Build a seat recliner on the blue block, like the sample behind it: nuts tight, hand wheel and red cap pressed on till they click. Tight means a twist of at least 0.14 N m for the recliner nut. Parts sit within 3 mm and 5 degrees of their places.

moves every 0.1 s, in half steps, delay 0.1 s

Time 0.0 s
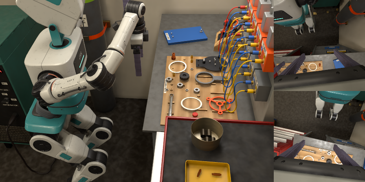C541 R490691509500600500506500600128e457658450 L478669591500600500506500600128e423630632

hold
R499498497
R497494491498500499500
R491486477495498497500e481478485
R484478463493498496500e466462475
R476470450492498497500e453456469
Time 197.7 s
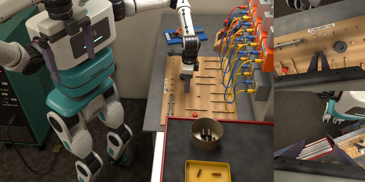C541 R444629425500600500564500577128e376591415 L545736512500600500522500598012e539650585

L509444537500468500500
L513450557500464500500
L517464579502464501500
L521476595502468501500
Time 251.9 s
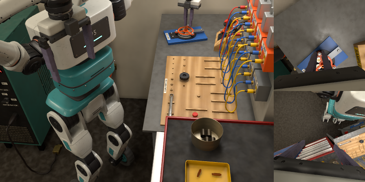C541 R444629425500600500564500577128e376590414 L565727654500600501596500473021e494649632

L498500499500386500500
L500500500500388500500
L500500500500388500500
L500500500500386500500
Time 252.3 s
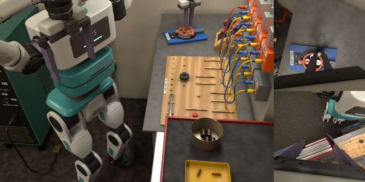C541 R444629425500600500564500577128e376590414 L565727654500600500588500547021e493650632

L500500500500386500500
L500500500500388500500e496504499
L500500500500388500500
L500500500500386500500
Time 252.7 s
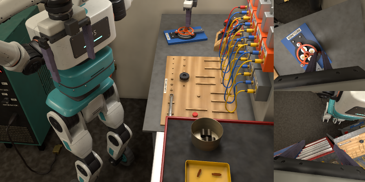C541 R444629425500600500564500577128e376591414 L565727654500600500510500599021e493650632

L500500500500386500500
L500500500500386500500
L500500500500386500500e496504499
L500500500500388500500
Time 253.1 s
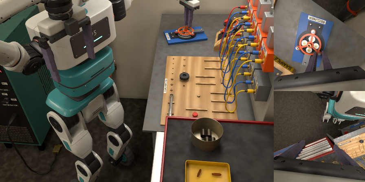C541 R444629425500600500564500577128e376591415 L565727654500600500430500571021e494649632

L500500500500388500500
L501500498501386498500
L500500500500386500500
L499500502500388500500
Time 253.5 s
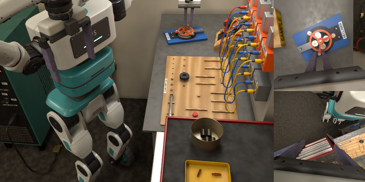C541 R444629425500600500564500577128e376591415 L565727654500600501400500503021e493649632

L501500498500388500500e498504499
L501500498500386500500
L500500500501390498479
L499500502501426498500
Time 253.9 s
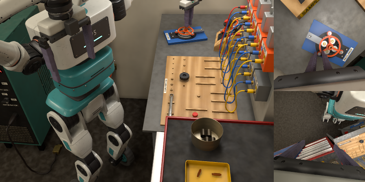C541 R444629425500600500564500577128e376590414 L565727654500600500433500426021e494649632

L499500502500472500500
L500500500
L501500498500500500500
hold
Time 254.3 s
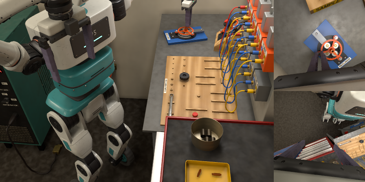C541 R444629425500600500564500577128e376590414 L565727654500600500451500413012e494649632

L500500500500502500500
L500500500500536500500
L500500500500578500500
L501500498500600500500
L501500498500604500500e500506500
